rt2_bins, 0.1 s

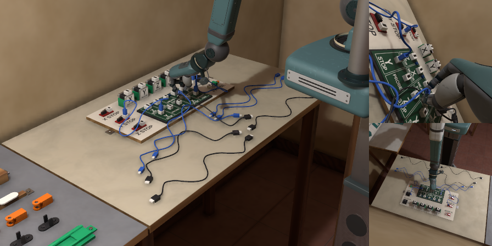R 621 127 64, 25 -17 -95, 86 49 14, 1, tips 13 35 124, 16 56 126, 7 45 63. Base. Camera -654 1175 867, 67 -56 -49, -65 -76 -1

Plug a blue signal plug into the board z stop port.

0 128 130 128 138 129 118 255 128 128 128 128 128 128 128 128 128 128 128 128
